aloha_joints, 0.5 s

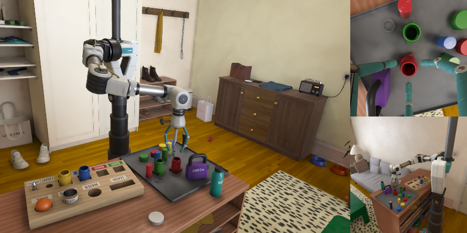R joints 77 36 -93 99 78 -81 -58, 587 -132 122, -1 0 -100, -53 85 0, 55, tips 0 -34 200, 29 17 199, -29 17 199. Torso joints 446. Base. Camera 1262 -1061 738, -56 75 -35, 78 62 8
[1.346, 0.623, -1.625, 1.719, 1.355, -1.417, -1.011, 0.32, 0.000, -0.034, 0.200, 0.029, 0.017, 0.199, -0.029, 0.017, 0.199, 0.446, 0.000, 0.000, 0.000]

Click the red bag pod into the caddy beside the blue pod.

[1.317, 0.581, -1.634, 1.667, 1.327, -1.387, -1.015, 0.32, 0.000, -0.034, 0.200, 0.029, 0.018, 0.199, -0.030, 0.017, 0.199, 0.446, 0.000, 0.000, 0.000]
